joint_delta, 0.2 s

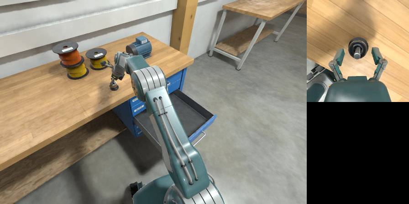R joints -7 54 59 27 51 -63, 728 162 454, 25 39 -89, 83 -56 -1, 58. Base. Camera 17 131 1028, 63 -21 -75, -31 -95 0

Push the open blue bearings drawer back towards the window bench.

R500484484489529518500 B500500500
